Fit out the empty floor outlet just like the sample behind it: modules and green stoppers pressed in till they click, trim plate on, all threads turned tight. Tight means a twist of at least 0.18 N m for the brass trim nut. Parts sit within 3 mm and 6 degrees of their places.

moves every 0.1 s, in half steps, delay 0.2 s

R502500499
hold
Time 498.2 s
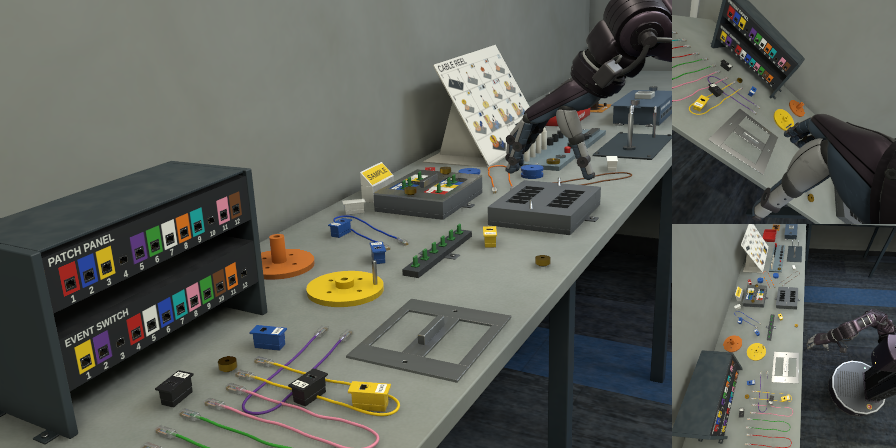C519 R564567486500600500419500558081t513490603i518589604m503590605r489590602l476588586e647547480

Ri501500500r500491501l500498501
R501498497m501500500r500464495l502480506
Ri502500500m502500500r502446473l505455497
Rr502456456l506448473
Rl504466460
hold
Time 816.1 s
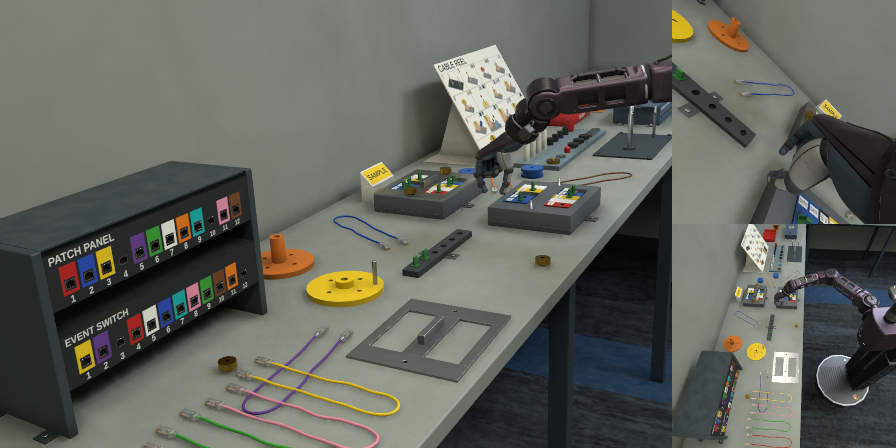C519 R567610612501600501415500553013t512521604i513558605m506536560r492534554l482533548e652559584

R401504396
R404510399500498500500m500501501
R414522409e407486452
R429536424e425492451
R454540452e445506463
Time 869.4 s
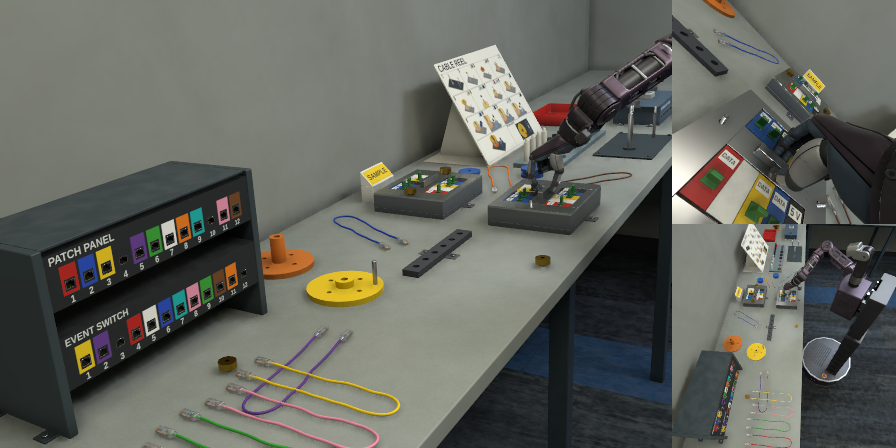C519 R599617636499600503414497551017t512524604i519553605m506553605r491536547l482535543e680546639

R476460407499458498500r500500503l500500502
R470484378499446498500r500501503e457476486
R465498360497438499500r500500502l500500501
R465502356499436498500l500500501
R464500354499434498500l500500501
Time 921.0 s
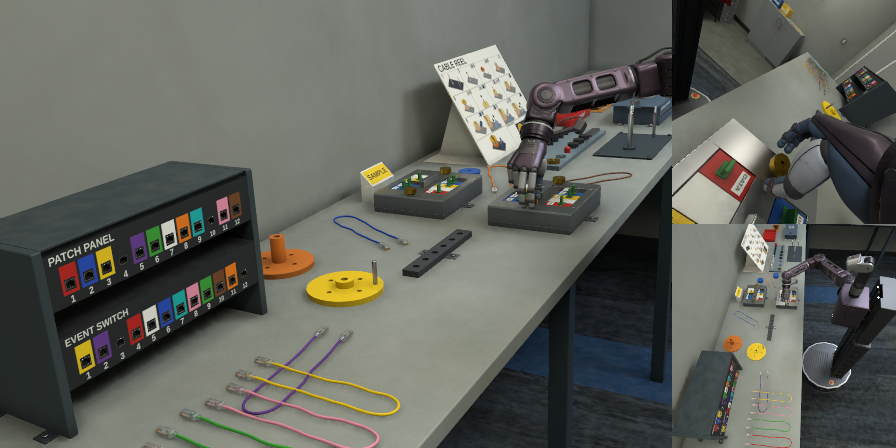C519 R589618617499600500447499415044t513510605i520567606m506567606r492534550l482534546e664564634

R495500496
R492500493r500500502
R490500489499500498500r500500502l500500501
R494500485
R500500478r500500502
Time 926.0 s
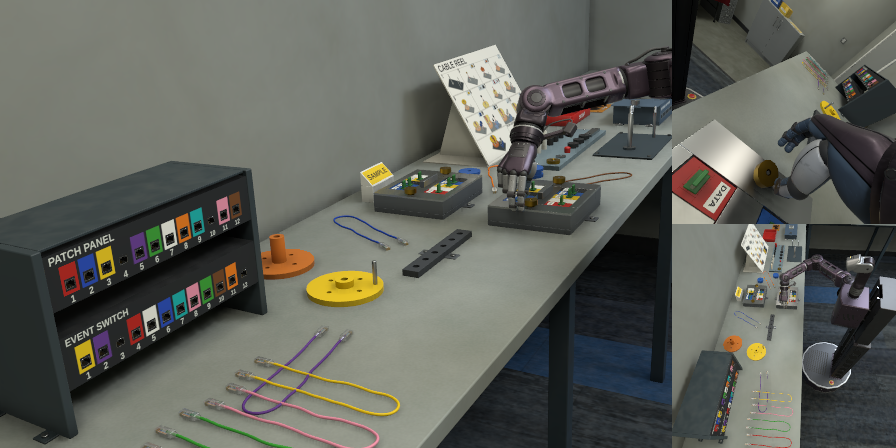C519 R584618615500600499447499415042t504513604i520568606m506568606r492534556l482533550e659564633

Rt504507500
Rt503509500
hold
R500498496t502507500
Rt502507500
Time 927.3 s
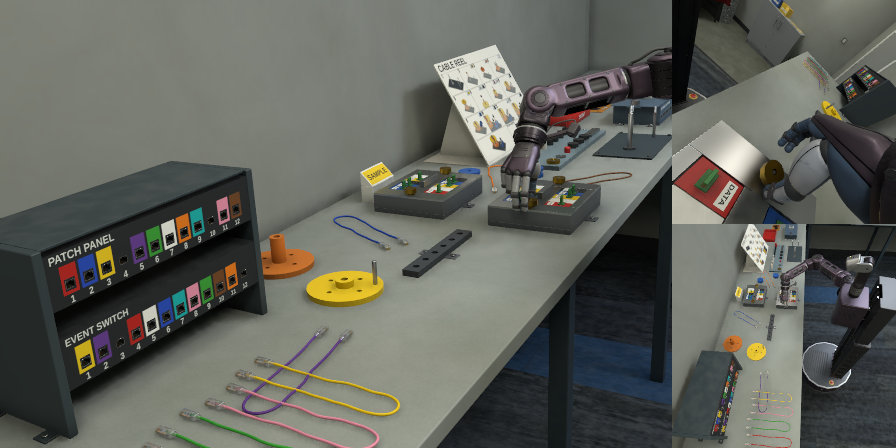C519 R586619615499600499447499415049t509507604i520568606m506568606r492534556l482533550e661564634

R483498468t502515499
R472500481t499510499
R470500495t498500500
R473500509t497493501
R481500519t497491501
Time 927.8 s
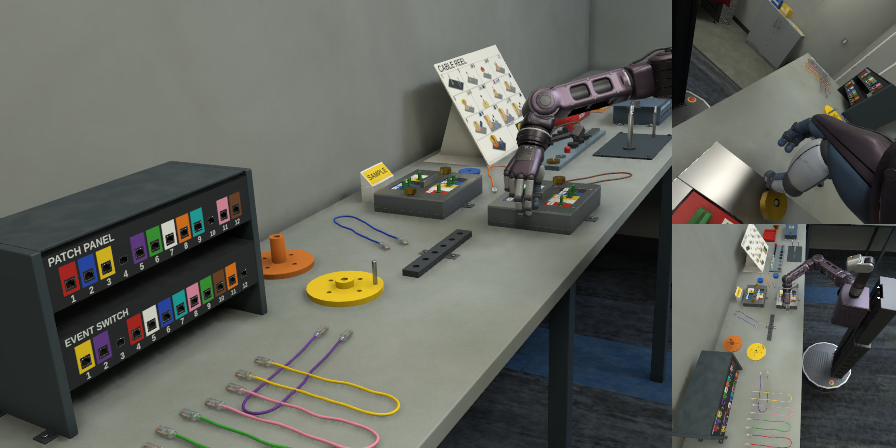C519 R585619608500600499447499415036t516520604i520568606m506568606r492534556l482533550e660564633

R492500524e493496499
R504500529t497492501
R518502526t498490501
R530502518t500488501
R535502502t502488501
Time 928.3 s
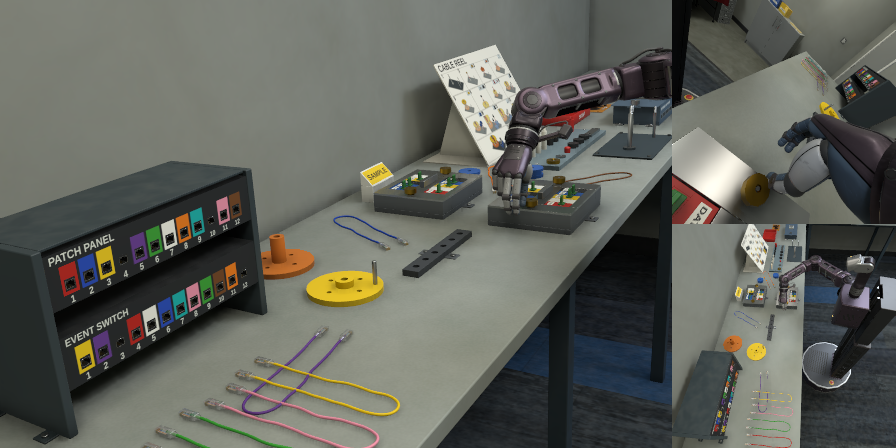C519 R581618612499600499447499415037t512519604i520568606m506568606r492534556l482533550e656564633

R534500487t506490500
R524500472t508495500
R512500467t508500500
R494500467t506504500
R482498474t503507500
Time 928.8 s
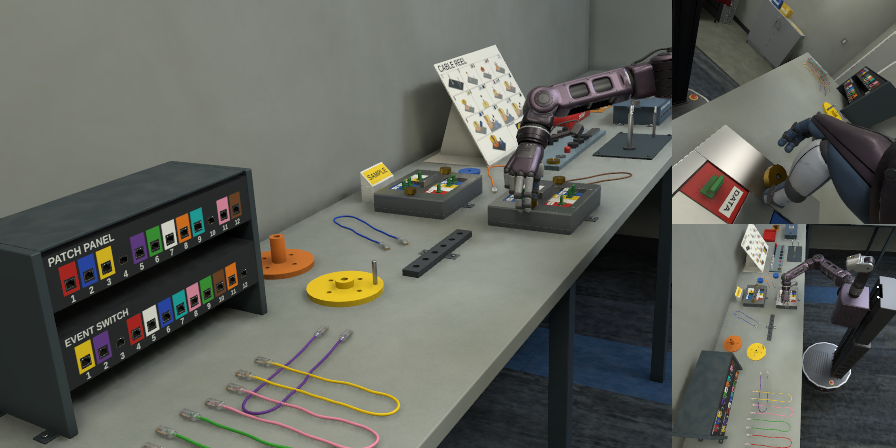C519 R587619613499600499447499415053t510502604i520568606m506568606r492534556l482533550e662564634

R474498484t501507500
R469498496t497509500
R472500510t495509500
R475500522
R492502531t491501500
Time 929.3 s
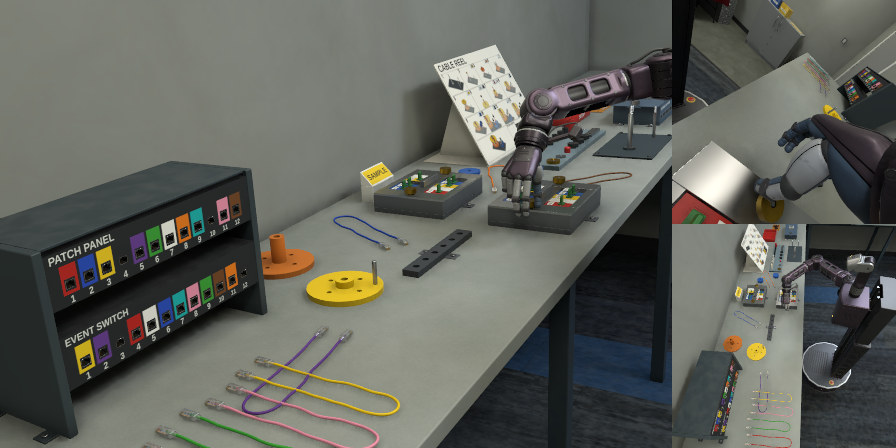C519 R584619608500600499447499415048t522508604i520568606m506568606r492534556l482533550e658564633

R506502533t490497500e505494502
R521502527t491493501e520494503
R530500518t494489501
R535486511t499486501
R533472507t504487501
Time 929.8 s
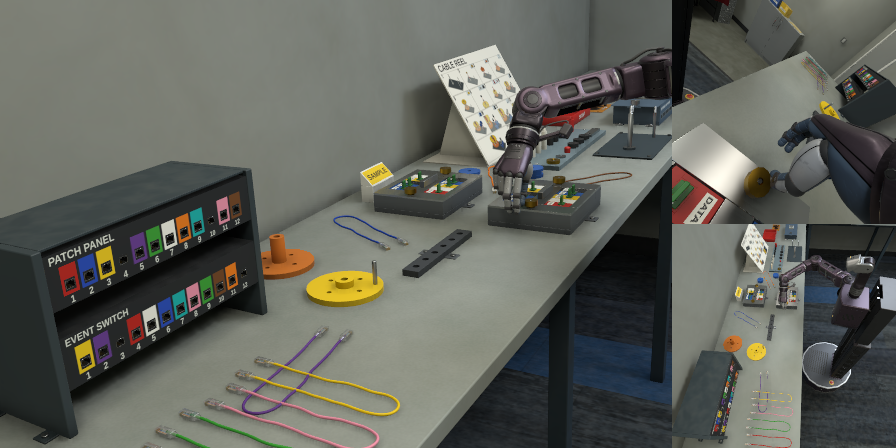C519 R582619613500600499447499415034t509522603i520568606m506568606r492534556l482533550e657564633

R526472507t508490501
R515484510t507497501
R505498509t504502501
Rt502505500
hold
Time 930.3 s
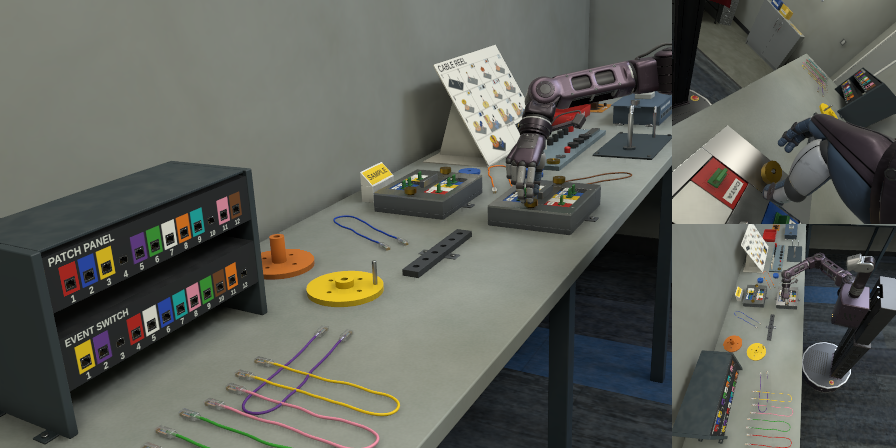C519 R588614616499600499447499415049t510506604i520568606m506568606r492534556l482533550e663562634

hold
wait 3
R502498499
hold
hold
hold
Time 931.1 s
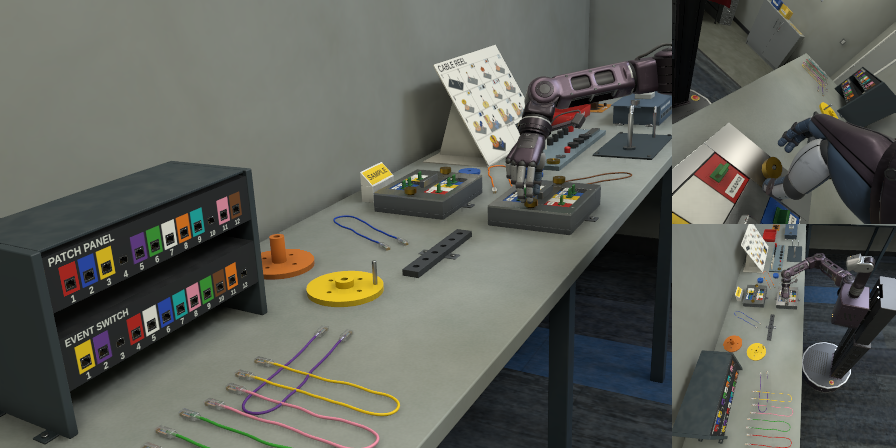C519 R588615617500600499447499415044t513511604i520568606m506568606r492534556l482533550e663562634

R499506498t500505500i500495500m500494500
R499514498
R499518498i500495500
R501516497t500504500i500494500m500494500
R501512497t500504500i500494500m500494500
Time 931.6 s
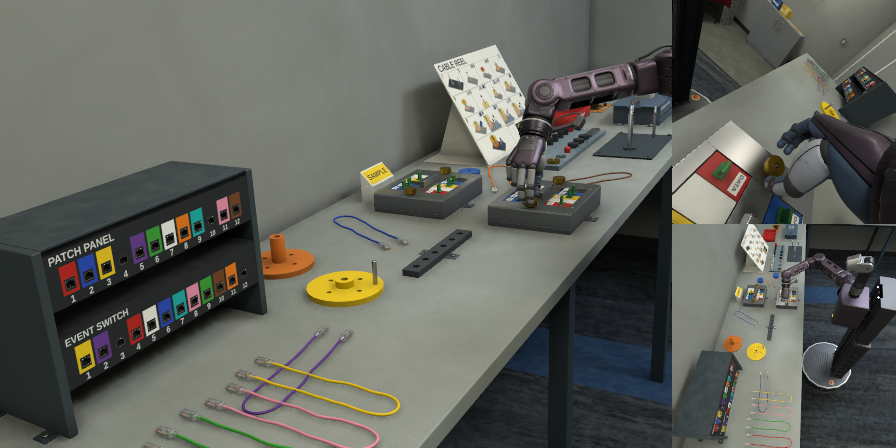C519 R588616617500600499447499415036t513515605i520564606m506563606r492534556l482533550e663563634

R500508496t500504500i500494500m500494500
R499504498t500504500i500493500m500494500
Rt500504500i500493500m500494500
Rt500499500i500493500m500496500
R501500497502504499500i500493499m499499499
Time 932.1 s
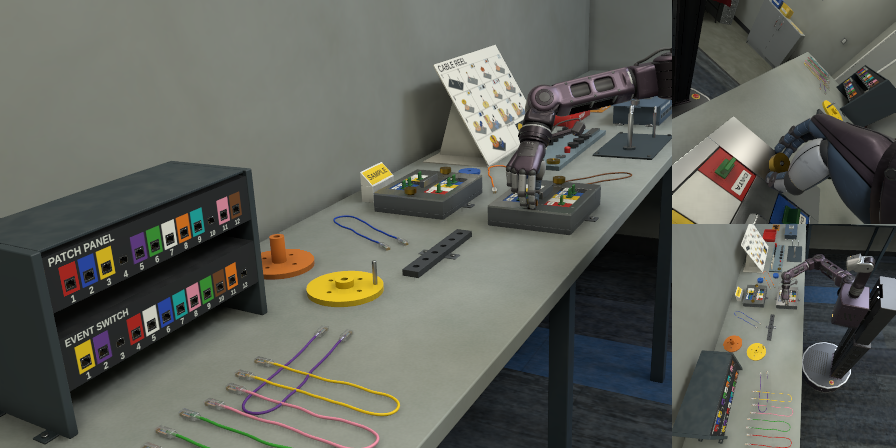C519 R588619617500600499447499415023t513519605i520555606m506555606r492534556l482533550e663564634

R501500497502520499500t500508498i499496498m499495498r500500499
R499500498500538500500t501522494i498492497m499490496r500500498l500500498
R499500498500550500500t503531488i497487494m499485493r500500497e537488501
R499498498500556500500t503528490i498487495l501500498
R499498498500558500500t504523493i498489496m500488495r500500498l501501498
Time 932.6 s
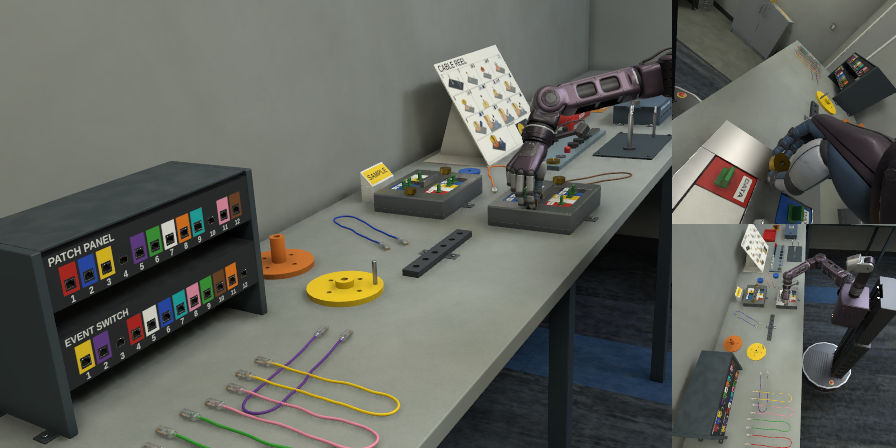C519 R588619617500600499434499425018t512521604i520551605m505553605r492534554l482533549e666564634

R499500498500556500500t504521494i498490497r500500498
R500500500502558499500t505524491i498489496m500487494r500500498l500500498e521476501
R500500500502558499500t505527490i498488495m499485493r500500498l500500498
R500500500499558498500t507529488i497486494m498483492r500500498
R500500500499558498500i497487494r500500498l500500498
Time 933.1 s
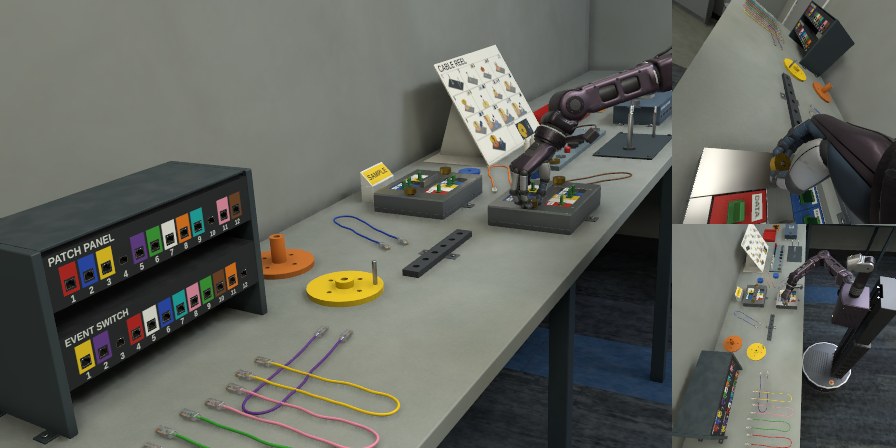C519 R588619617500600500407500464017t510522604i520550605m506554606r492534551l483533546e673560634

R500500500500558500500t509529488r500500498
R501500502500556500500l500501498
R501500502500538500500
Rt510529488m502482491r499501499
hold
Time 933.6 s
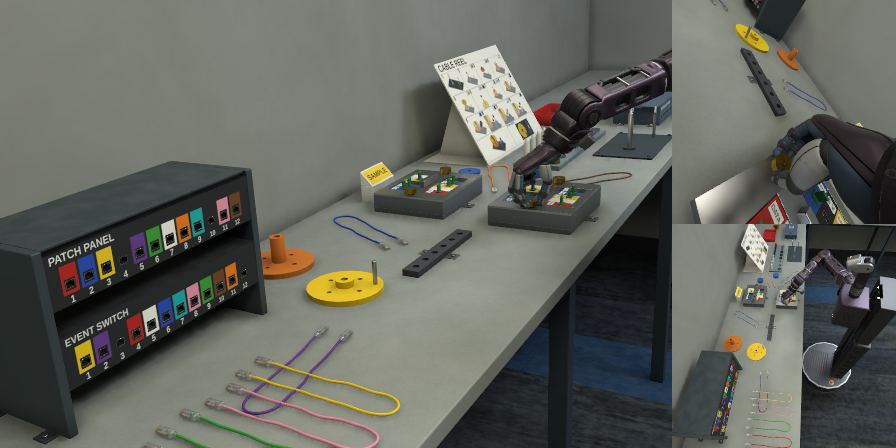C519 R588619617499600499400499508016t509523604i520549605m503555606r492534548l482534544e675559634

hold
hold
R502500499501520497500
R502500499501538497500
R502500499501550497500t511529487m495481491r500501499l500501500
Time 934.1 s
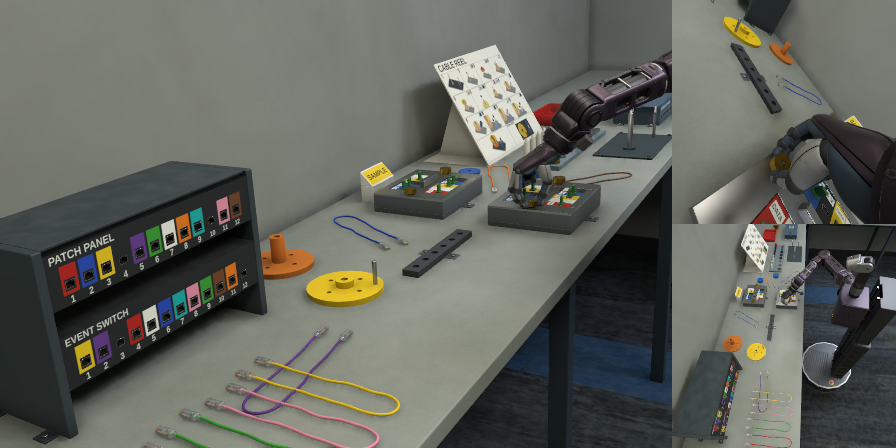C519 R588619617499600499401499513016t510523604i521549605m509554605r491534548l482534543e674559634

R502500499500552500500
R501500502500552500500
R502500504501550497500e469506501
R503500501501534497500t513529487r500501500
hold
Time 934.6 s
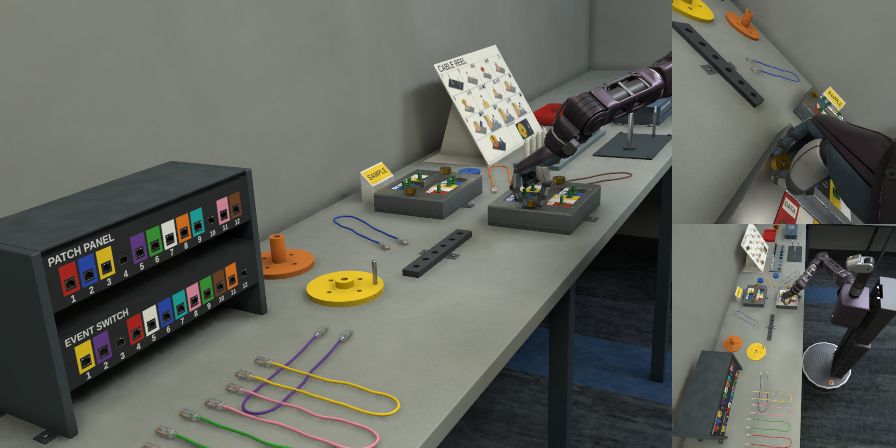C519 R588619617499600499413499550015t509524604i521549604m501554605r491535547l482535543e670562634

hold
Ri496487494
hold
Rt508515496i498493498m503489496
Rt500501500i501500500m500499500
Rt500498500i500502500m499502500
R503500501t501496500i500504500m498504500
Rt503490500i501512500m500510500r500500501l500500501
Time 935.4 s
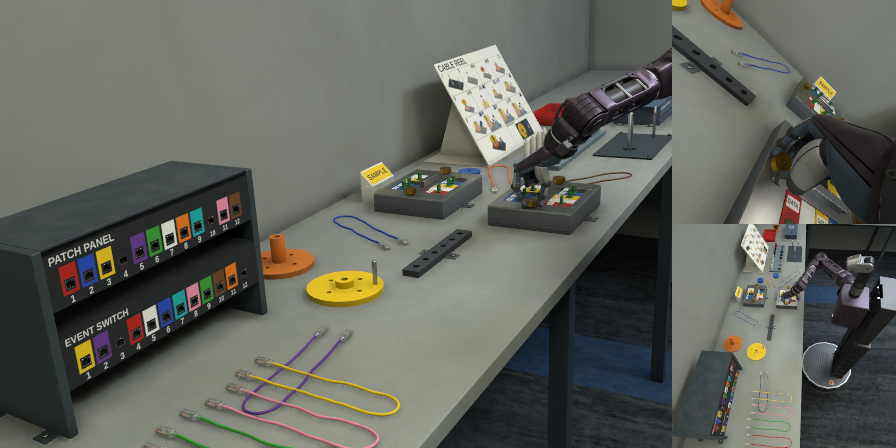C519 R588619617499600500419499558017t507523604i522549605m501556606r492536547l482535543e667563634

Rt504487500i499519499m502515499r500500503l500498504
Rt503491500i499520499m504509499r500499503l500499503
Rt503496500i497509500m504505499r500498505l501498504
Rt502499501i498500501m504499500r500499503l501499503
Rt501500501r500500503
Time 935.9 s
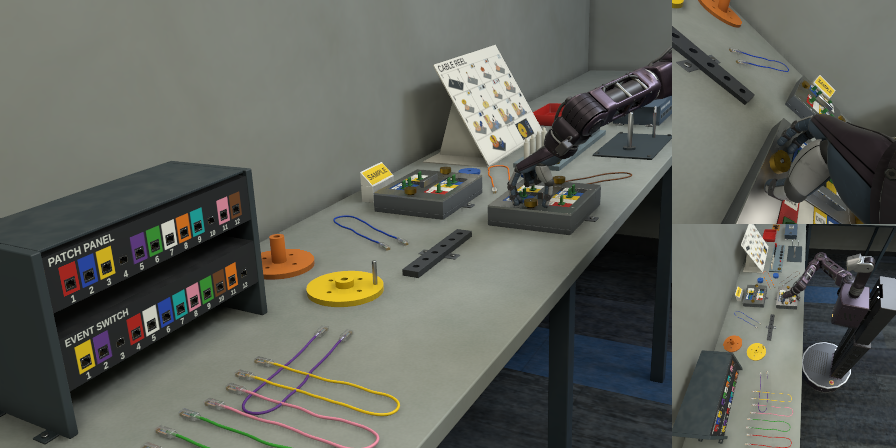C519 R588619617500600500419500559046t511511604i521570604m502569605r492535550l482534546e668563634

Rr500500502
Rl500500501
R499488498r500500501l500500501
R499468498r500500501l500500501
R507454510
R521456532500496500500
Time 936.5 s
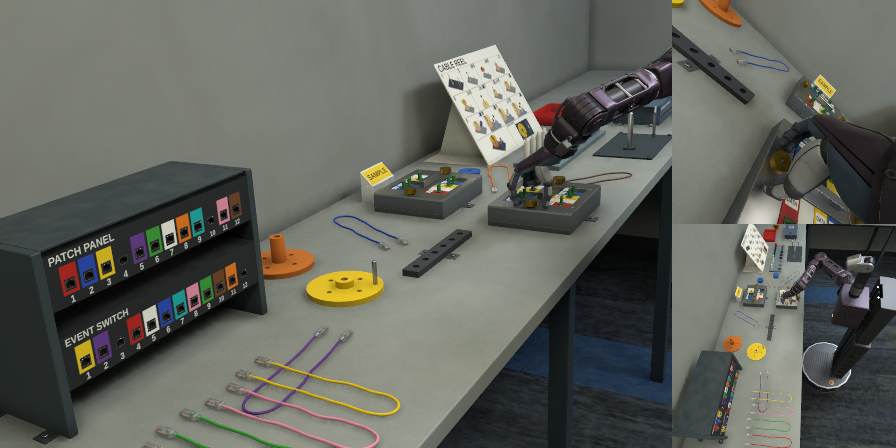C519 R588618617500600500419500559045t512511605i520568605m505568605r492534554l482533549e667562634

R539468561500492500500r500499501
R557484588500488500500
R566494605500484500500
R569500611500484500500
R565502603500486500500
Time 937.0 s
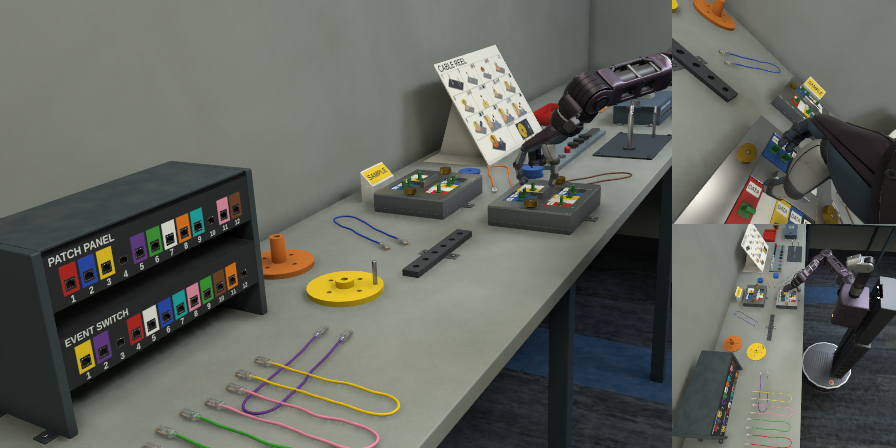C519 R595610628500600500417500555045t512511605i520568605m505568605r492534556l482533550e680558633

R557506592500488500500
R544514572501490502500
R527524542503492501500
R514524518e504498500
R505514504
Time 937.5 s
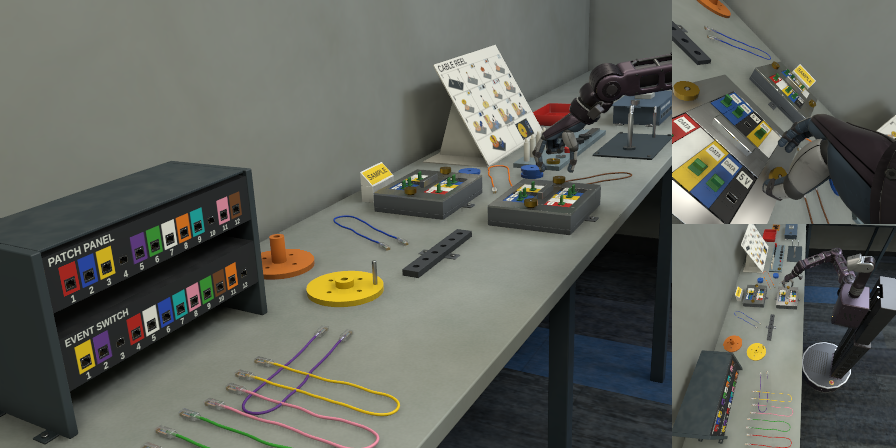C519 R610611652499600499411500545045t512511605i520568605m505568605r492534556l482533550e696559628

hold
hold
hold
R498504496t500505500i500495500m500495500
R496510497
R497516499499500498500t500505500i500495500m500495500
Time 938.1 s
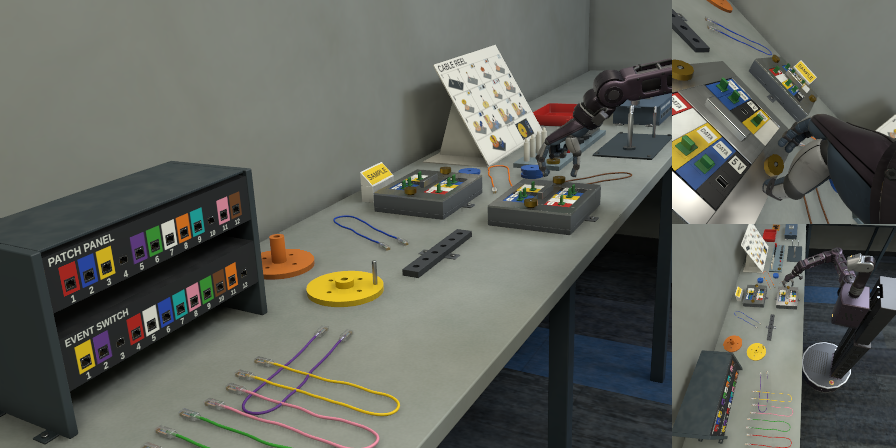C519 R612615655500600500410500544045t512511605i520568605m505568605r492534556l482533550e697559628

R499516498t500505500i500495500m500495500
R499514498t500504500i500495500m500495500
R499508498t500504500i500495500m500495500
R499504498t500505500i500495500m500495500
Rt500505500i500495500m500495500
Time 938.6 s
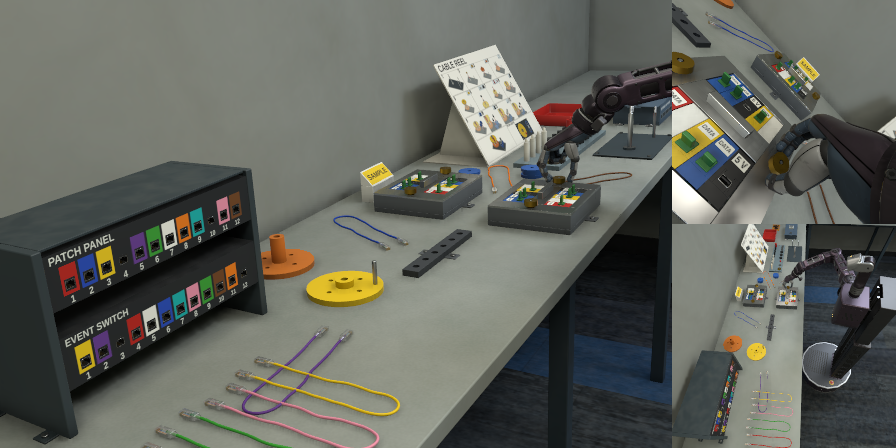C519 R612618655500600499410501544030t512518605i520560605m505560605r492534556l482533550e696560628

Rt500505500i500495500m500495500
Rt500503500i500495500m500501500
Rt500502499i500499499m500499499
R501500497500504500500t501513496i499494498m500493497r500500499l500500499
R501500497500522500500t502523491i498489496m499487495r500500497l500500498
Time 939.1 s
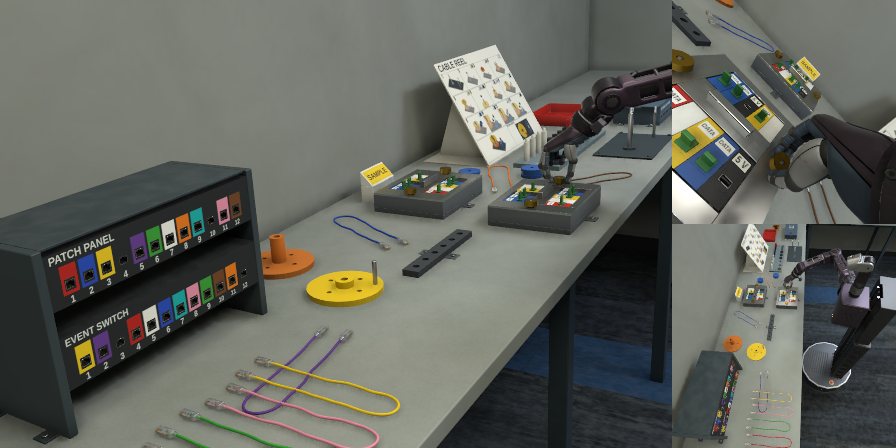C519 R611619655500600499410500544021t512522605i520554606m505557606r492534556l482533550e696560628

R501500497502540499500t502522492l501500498
R499498498502554499500l501500498
R500498500502558499500t504522492m499486495r500500498l501501498
R501498502500558500500t507525491i498489496m499485494r500500498
R501498502500558500500t509528489i498488496m499483493r500500498l500500498
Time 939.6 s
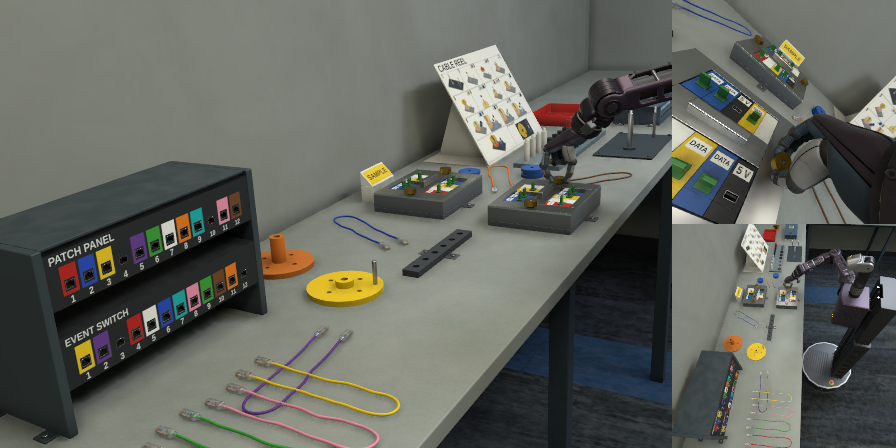C519 R611619654500600500425501566018t509524604i520552605m505557605r492533553l483533548e695560629

R503498501500558500500t511529487i498488495m499482492r500500498l500500498e467498510
R503498501502556499500m500482492r500500498
R503498501502538499500t513529487i497488495r500500498l500500498
hold
hold
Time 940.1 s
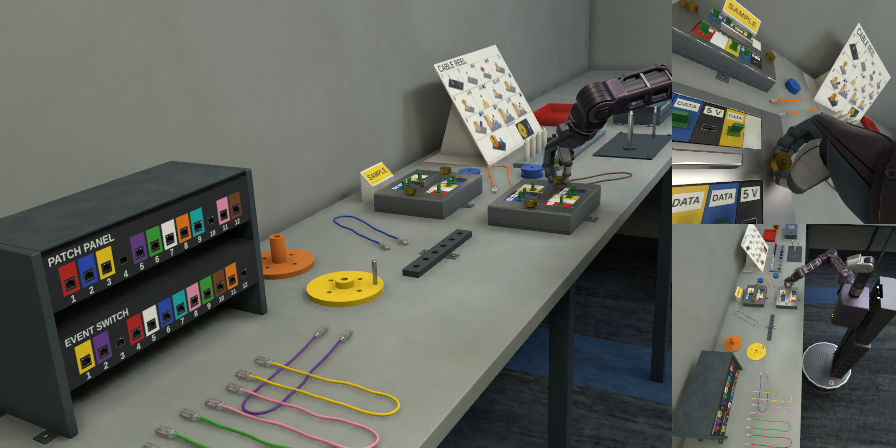C519 R611619654500600500462500592016t506525603i521551605m505557605r492533550l482534545e688561631

Rt515529487r500501499l500501499
hold
Rt509515496i498494498m499490497
Rt499500500i500499500m500499500r500499501l500499500
Rt500498500i500502500m500502500
Rt500496500i500504500m500504500
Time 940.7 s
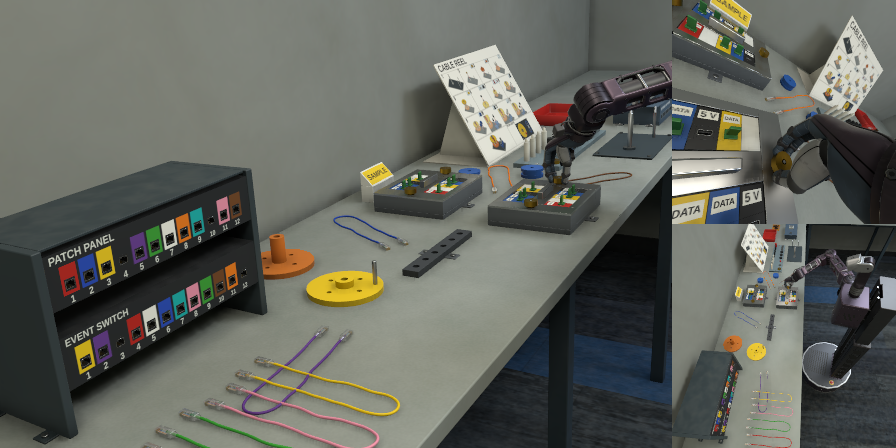C519 R611619655500600500465500594017t506525604i521551605m505557606r492534548l482534543e687561631

Rt503490500i500512500m500510500r500500501l500500501
Rt506476499i499525499m500521499r500500503l500500502
Rt505482500i498523499m500516499l500501504
Rt504489500i498513500l501499504
Rm500501500r499501503
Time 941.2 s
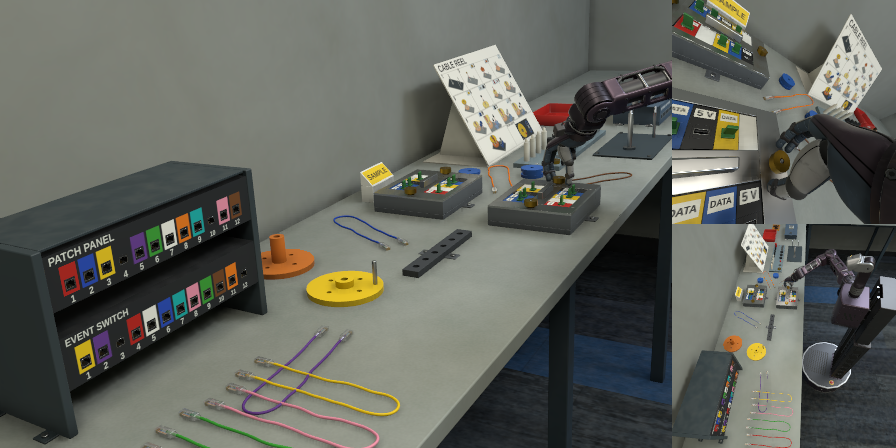C519 R612619655500600500466500594050t509508604i522569605m505572606r492533551l482533545e687561631

Ri500499501r500500502l500500501
Rt501500500m500498500r500500502l500500502
Ri500499500m500499500r500500502
R499486498
R499462498
R499428498
R499396498e509454495
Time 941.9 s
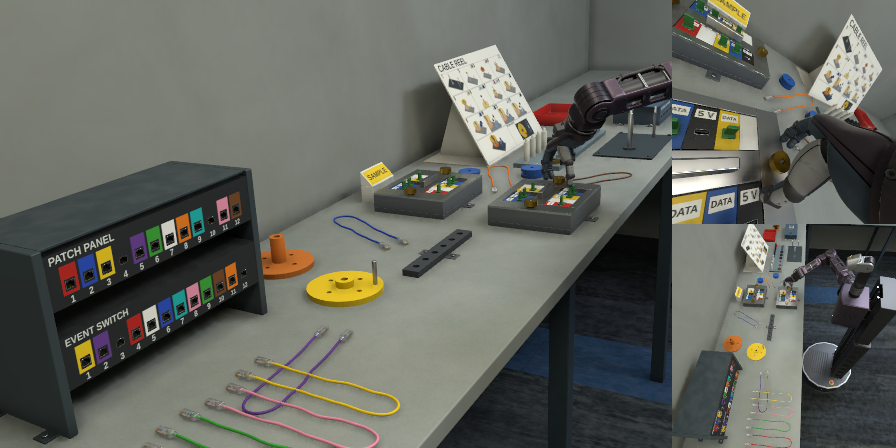C519 R611618655500600500466500594061t512503604i520576605m505576605r492533555l482533550e687561631

R508386480500484500500e524438490
R522402452499456498500
R534424431499438498500
R536438427498432501500
R531448439498440501500
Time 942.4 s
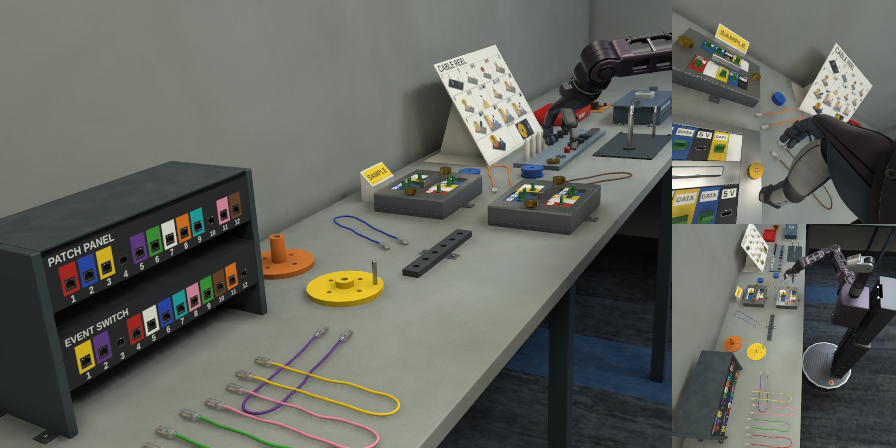C519 R613596651500600500455500589061t512503604i520576605m505576605r492533555l482533550e692551629

R522462452500454500500
R511476469500472500500
R503490485
R500496496499496498500
hold
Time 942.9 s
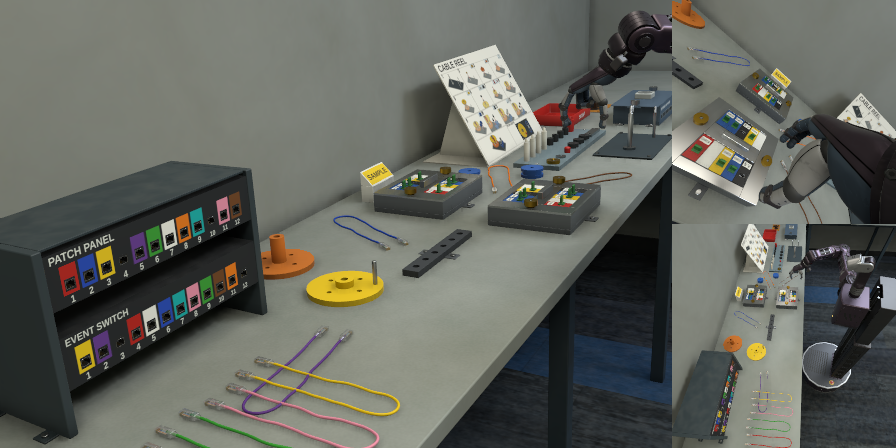C519 R620585638500600500421500562061t512503604i520576605m505576605r492533555l482533550e705552624

hold
hold
hold
hold
hold
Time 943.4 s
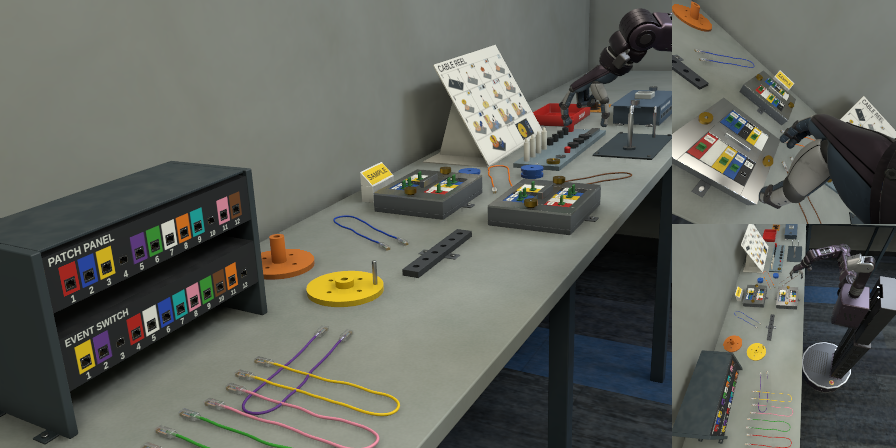C519 R620585638501600500420500560061t512503604i520576605m505576605r492533555l482533550e705552624

hold
hold
hold
hold
hold
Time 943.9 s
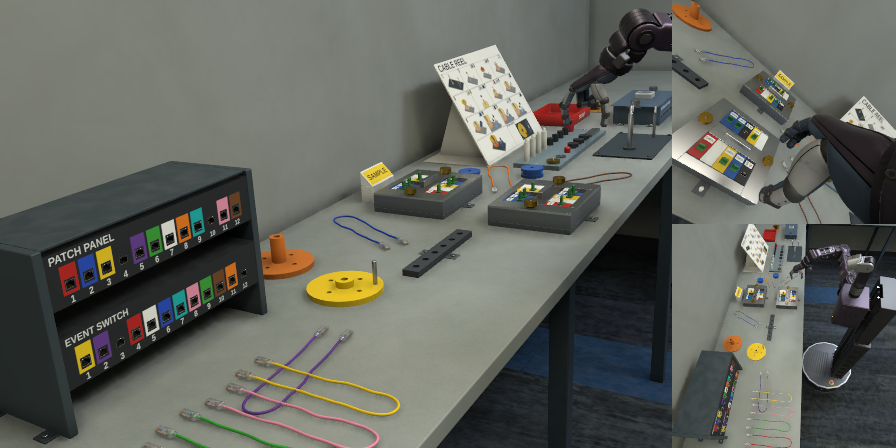C519 R620585638501600500420501560061t512503604i520576605m505576605r492533555l482533550e705552624

done
